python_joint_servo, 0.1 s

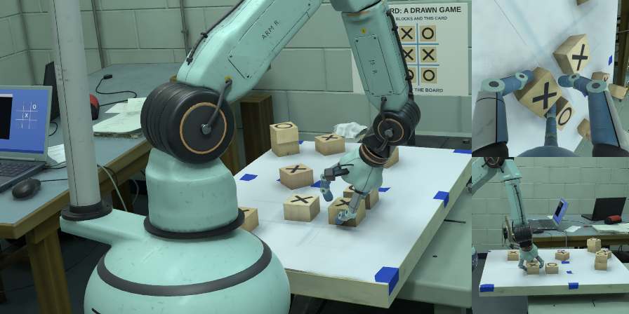R joints 22 43 119 60 45 -118, 406 -11 38, 8 60 -79, 74 50 45, 54, tips 0 -39 146, 20 12 143, -36 24 147. Torso joints 322. Base. Camera -882 -836 657, 73 61 -31, 62 -78 -10
arm.servo_j([0.388, 0.746, 2.071, 1.048, 0.779, -2.057])
arm.gripper.move(0.054)
arm.move_thumb(0.000, -0.039, 0.146)
arm.move_index(0.020, 0.012, 0.143)
arm.move_middle(-0.036, 0.024, 0.147)
torso.move(0.322)
base.move(0.000, 0.000, 0.000)

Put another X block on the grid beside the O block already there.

arm.servo_j([0.389, 0.748, 2.071, 1.053, 0.780, -2.063])
arm.gripper.move(0.059)
arm.move_thumb(0.000, -0.042, 0.146)
arm.move_index(0.023, 0.013, 0.143)
arm.move_middle(-0.039, 0.025, 0.147)
